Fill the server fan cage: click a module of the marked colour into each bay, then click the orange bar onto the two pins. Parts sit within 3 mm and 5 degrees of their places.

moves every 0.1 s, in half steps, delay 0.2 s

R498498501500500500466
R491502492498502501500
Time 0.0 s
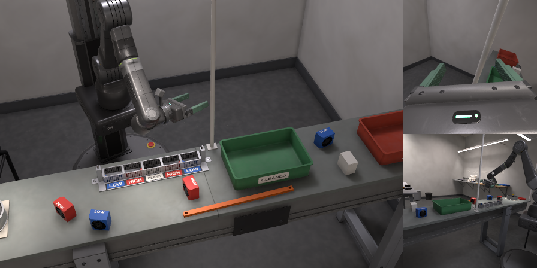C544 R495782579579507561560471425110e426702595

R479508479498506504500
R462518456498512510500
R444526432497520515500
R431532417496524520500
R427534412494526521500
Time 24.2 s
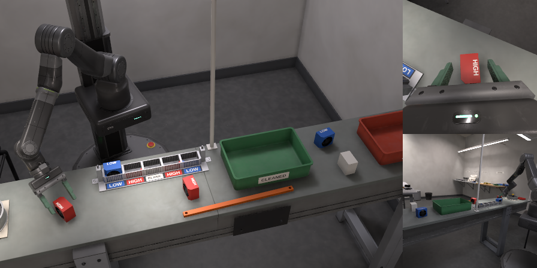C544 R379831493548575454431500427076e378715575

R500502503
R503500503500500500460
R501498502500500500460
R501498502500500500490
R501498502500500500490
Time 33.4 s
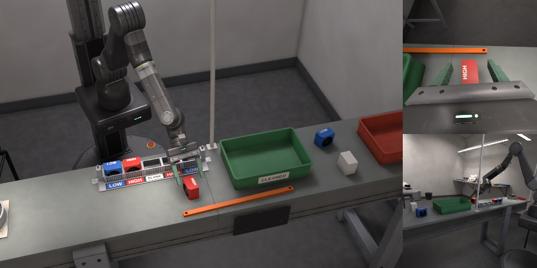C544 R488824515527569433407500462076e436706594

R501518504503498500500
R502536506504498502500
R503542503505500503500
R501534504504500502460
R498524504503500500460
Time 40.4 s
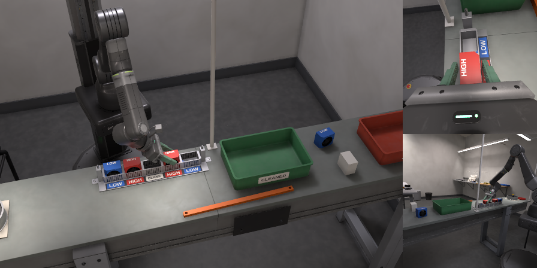C544 R471832552567572518526500403052e424707586

R522436534499516496500
R537436558500522494500
R551446578502528493500
R558458590502530493500
R560468594501530492500
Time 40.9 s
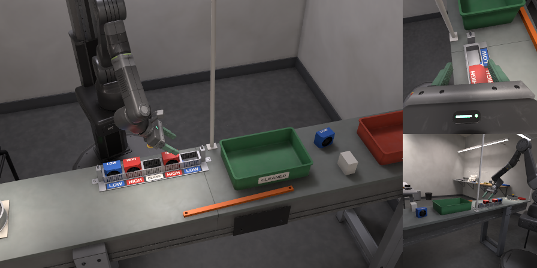C544 R475819559570571510515499401076e421697602

R559476597499528490500
R559480597498528491500
R561482595499530493500
R561484595500530494500
R554486591502526499500
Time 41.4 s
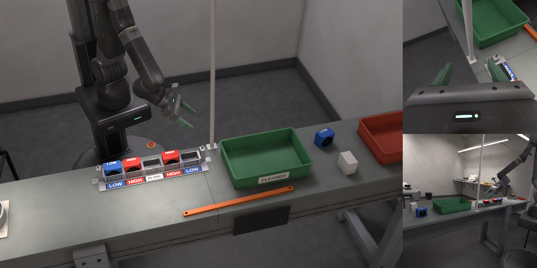C544 R491810583575565489487499401076e419689626

R549488582503524503500
R548488577502524506500
R548490580505524512500
R541492575506520513500
R526496554506512510500
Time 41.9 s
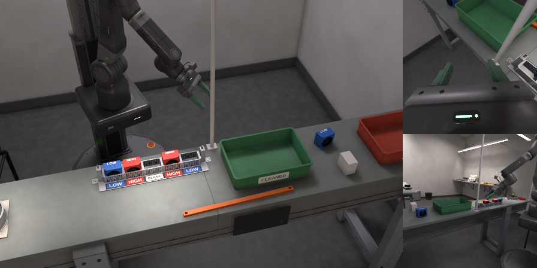C544 R506807607569566471461500408076e418687639

R516498531504506505500
R508500512
hold
hold
hold
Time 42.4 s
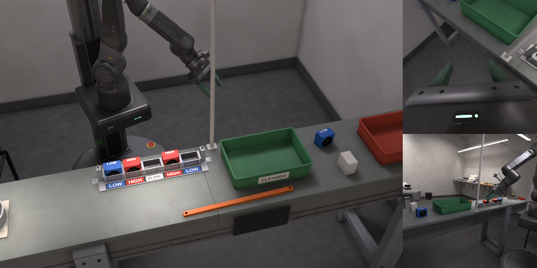C544 R513806620560572466451500413076e421688642

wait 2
R497498497
hold
R497500497
R499500498
hold
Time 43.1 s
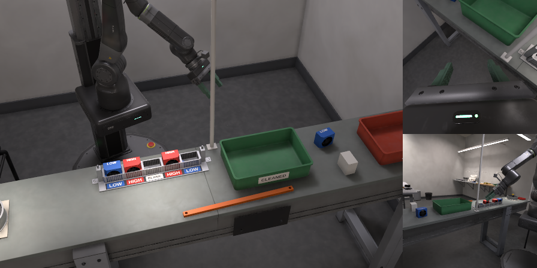C544 R513806619560572466451500413076e421688642

hold
B503505500
B509516500
B516529500
B522540500
B526548500
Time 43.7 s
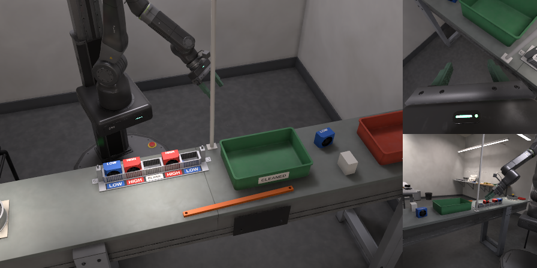C544 R515805619561572466451500413076e424688642

B528551500
B528551500
B526547500
B522540500
B516529500
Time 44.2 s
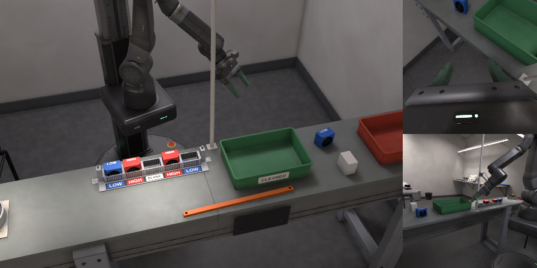C544 R544806620560572466451500413076e453688642

B509516500
R494496500500500500500
hold
hold
hold
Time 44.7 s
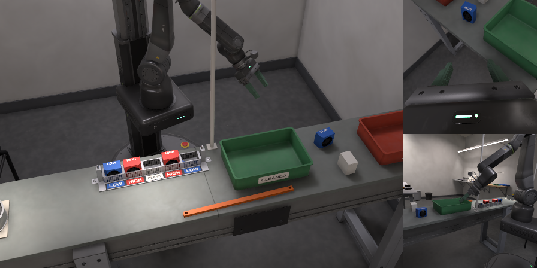C544 R560806620560572466451500413076e468688642

hold
hold
hold
R514502485500504500500
R532506467500508500500
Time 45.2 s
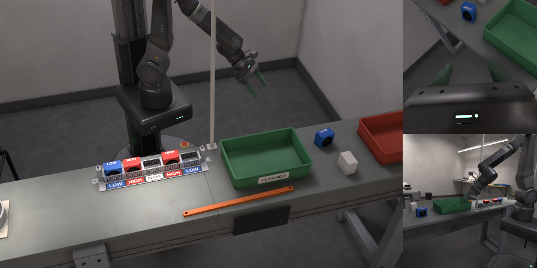C544 R559806620560572466451500413076e468688642

R560512444501516502500
R578514425501522502500
R587516414501526502500
R589516413500526500500
R589516413499526498500
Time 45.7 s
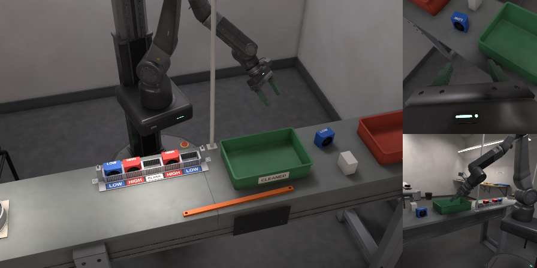C544 R574808606554573459440500420076e480691637

R589516413499526498500
R589514413499526498500
R589514413499526498500
R589514413499526498500
R589514413499526498500
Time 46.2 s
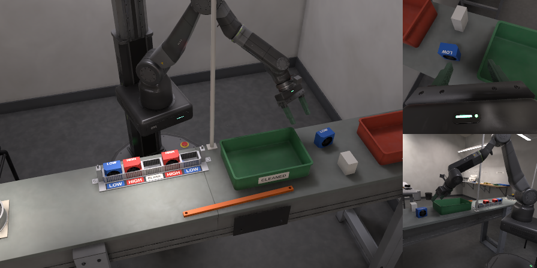C544 R598813583543573447423500436076e504704627

R587514414497528497500
R589514416497528497500
R589514416497526497500
R586516416496524498500
R575518428496520498500
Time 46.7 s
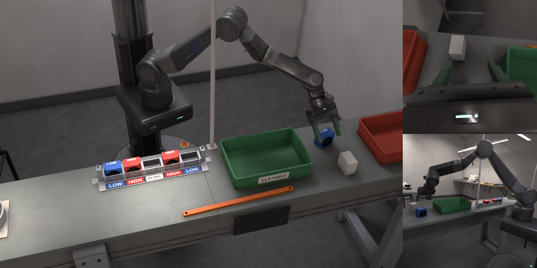C544 R623818560529573438409500458076e524725616

R560520444497516497500
R535514467497510497500
R512508487
R502500499
hold
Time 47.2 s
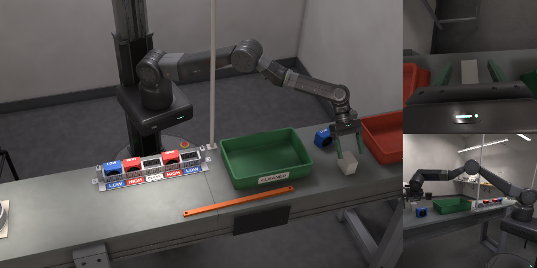C544 R638824545520571433404500472076e539752607

hold
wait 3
R497496503
R497494503
hold
hold
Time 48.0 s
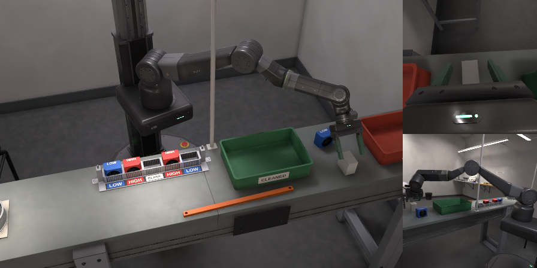C544 R638824545520571433404500472076e540753607

hold
R497516505
R497534508500498500500
R498540507
R498532504501500502460
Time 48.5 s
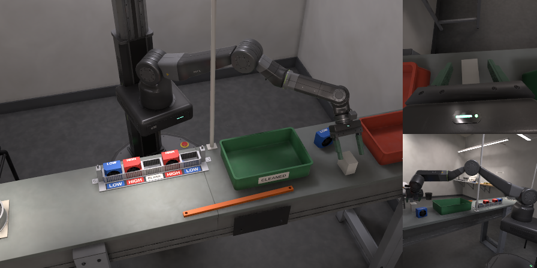C544 R638826545520571433404500472076e540753608

R497522503501500502460
R497512503500500500460
R496504501500500500460
R498500501502500499460
R497498500502500499490
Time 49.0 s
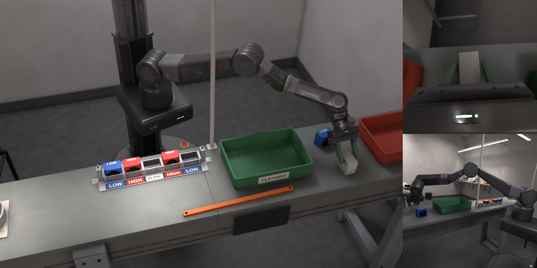C544 R638833546520571433404500471041e541757608

R497498500500500500490
R498498501500500500490
R498498501
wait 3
R496482501
R491462505499502498500
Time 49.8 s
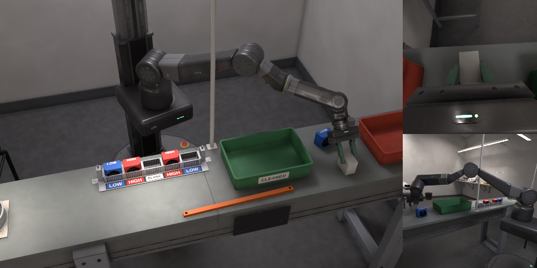C544 R638833546520572433404500471039e541757607

R470436518499506498500
R449422533499508498500
R424422547498514501500
R406436557498518501500
R399450563498520501500
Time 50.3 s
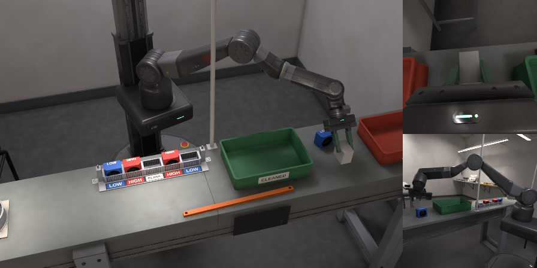C544 R631820551518571432403501475039e537744611

R393460566498520501500
R389470564500518500500
R385474562500516500500
R384478558501516502500
R382484556504514502500
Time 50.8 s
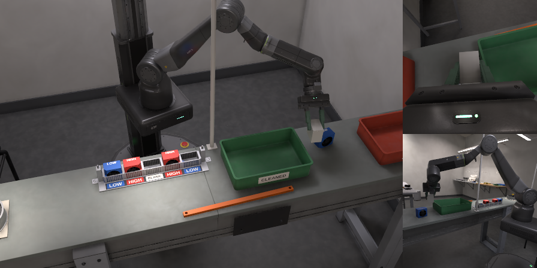C544 R603809568507570429400501491039e522719622

R380488553504512502500
R378488552504510502500
R379490549504510502500
R377494547506510500500
R377496547506508500500
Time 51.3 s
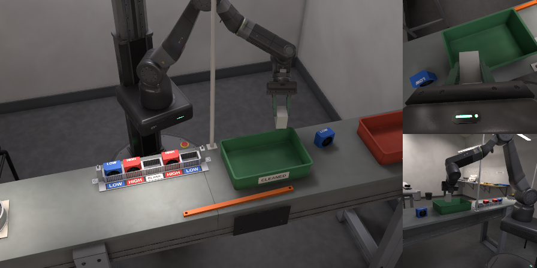C544 R572805582499572430400500502039e503703631

R377498545506506500500
R375498539506508500500
R373500533506510500500
R371502524506512500500
R371502516506516500500
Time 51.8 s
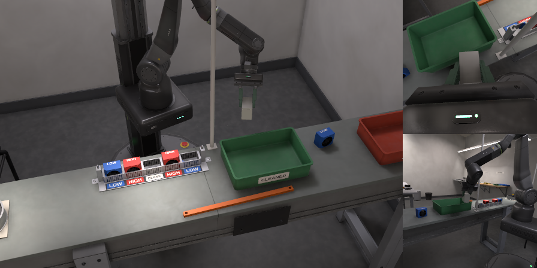C544 R539804594495575434400501508039e481691638

R369502504506518500500
R369504491506522500500
R371504479503526500500
R375506465501528502500
R380506450498530501500
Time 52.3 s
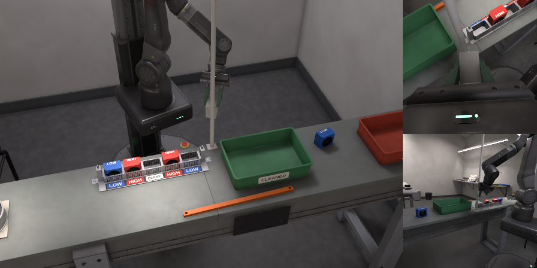C544 R504805595485578439403501524039e458686643

R386506437497534503500
R392508429497538503500
R395508421497540503500
R399508416495542504500
R404508413494544505500
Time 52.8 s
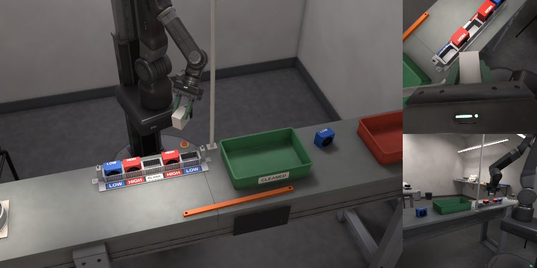C544 R474808580467577446415500552039e449686646

R415506410495550507500
R425506409495556507500
R449508412495558507500
R470516423497556505500
R487532442498544504500
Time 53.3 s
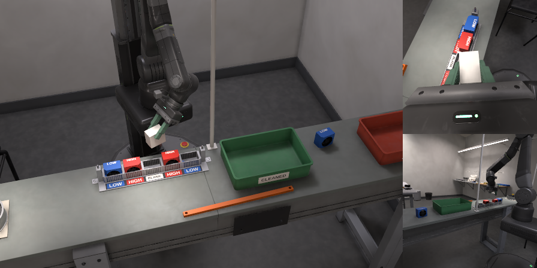C544 R451810558443574464447500585039e456688627

R493546464498530504500
R497542481498516501500
R499532493
R500516500
hold
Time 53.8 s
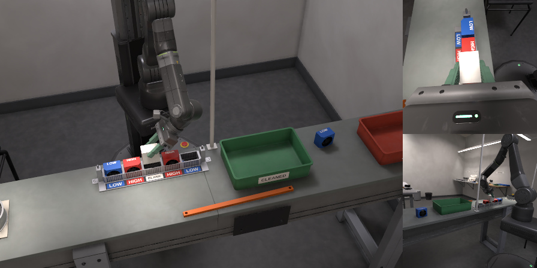C544 R448819546433572483475500597039e462697601

hold
hold
hold
R500500503
hold
R501500502
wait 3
R501506502
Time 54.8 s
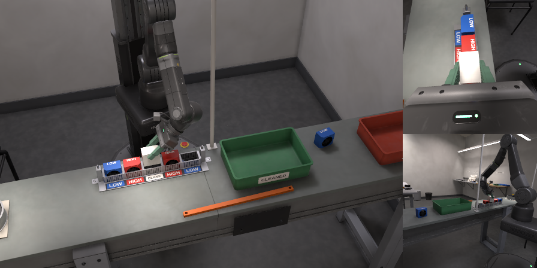C544 R448821546433572482474500597039e463698599

R501514502
R500522500
R500526500
R501526502
R500526503
R500528503
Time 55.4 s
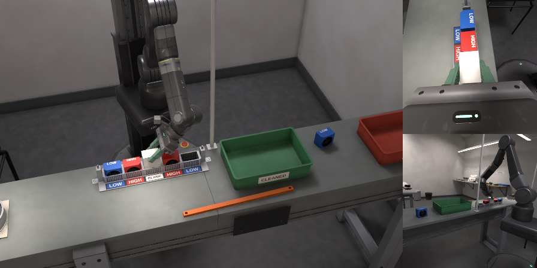C544 R448825546433572482474500597039e464700595

R498532501
R498536501
R498540501
R498530501
R498522501
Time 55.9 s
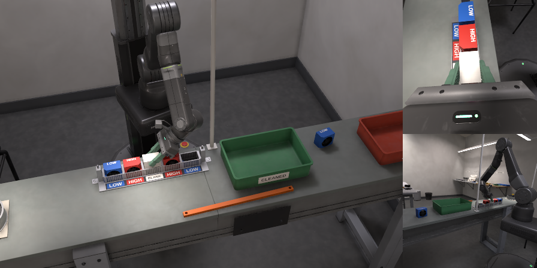C544 R448831546432571482475500597039e467704590

R498512501
R498500501
R498498501
hold
hold
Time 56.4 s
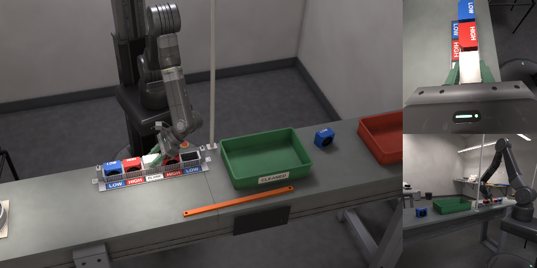C544 R448832546432571482475500597039e467704590

R500498503502500499513
hold
hold
hold
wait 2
R500490503
